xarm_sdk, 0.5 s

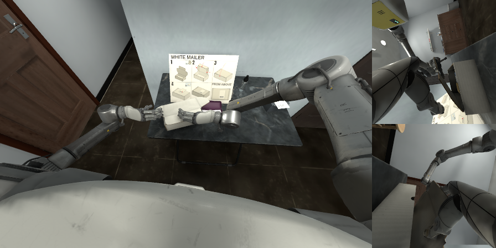R 546 70 138, 61 74 -28, -68 67 31, 87, tips 10 0 134, 23 104 135, 6 102 135, -11 103 131. L 528 248 138, 73 -62 -29, 54 79 -29, 86, tips 10 0 134, 25 -102 136, 7 -103 136, -11 -102 131. Base. Camera 122 12 700, 52 8 -85, 16 -99 0
right.set_servo_cartesian([546.3, 69.5, 138.0, 131.8, 65.3, 179.8])
right.set_gripper_position(710)
right.move_thumb(10.4, 0.2, 133.7)
right.move_index(23.3, 104.2, 134.9)
right.move_middle(6.2, 101.6, 135.0)
right.move_ring(-11.0, 102.7, 131.2)
left.set_servo_cartesian([528.1, 247.9, 137.8, -134.6, 65.6, -171.9])
left.set_gripper_position(706)
left.move_thumb(10.3, 0.4, 133.7)
left.move_index(25.2, -101.5, 135.5)
left.move_middle(6.6, -102.5, 135.7)
left.move_ring(-11.2, -102.4, 131.1)
base.move(0.0, 0.0, 0.0)

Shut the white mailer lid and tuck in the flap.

right.set_servo_cartesian([549.7, 69.0, 140.0, 138.4, 68.3, 187.5])
right.set_gripper_position(695)
right.move_thumb(10.5, -1.1, 133.7)
right.move_index(29.3, 97.8, 135.9)
right.move_middle(6.2, 101.9, 135.0)
right.move_ring(-11.0, 102.9, 131.1)
left.set_servo_cartesian([530.7, 249.3, 140.4, -138.1, 68.1, -177.0])
left.set_gripper_position(707)
left.move_thumb(10.1, -0.1, 134.1)
left.move_index(25.6, -101.4, 135.3)
left.move_middle(6.6, -102.7, 135.7)
left.move_ring(-11.2, -102.6, 131.1)
base.move(-0.1, 0.0, 0.0)
